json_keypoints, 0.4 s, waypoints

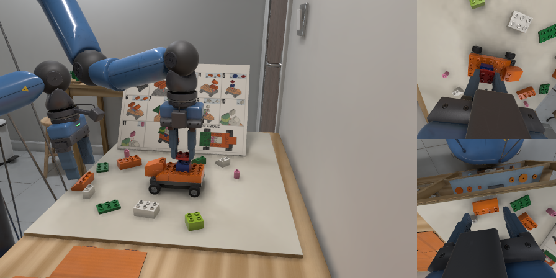R 299 -22 60, 15 2 -99, -15 99 0, 74. L 552 23 105, 0 0 -100, -100 -9 0, 31. Base. Camera 743 -614 396, -18 92 -36, 98 20 1
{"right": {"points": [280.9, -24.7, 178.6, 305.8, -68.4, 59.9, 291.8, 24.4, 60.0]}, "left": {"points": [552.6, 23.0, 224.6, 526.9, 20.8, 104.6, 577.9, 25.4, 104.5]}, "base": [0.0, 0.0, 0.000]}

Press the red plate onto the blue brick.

{"right": {"points": [281.8, -25.5, 158.8, 306.1, -69.6, 40.1, 292.1, 23.3, 40.0]}, "left": {"points": [553.9, 23.8, 218.5, 533.2, 22.5, 98.5, 574.4, 25.8, 98.5]}, "base": [0.0, -0.3, 0.000]}
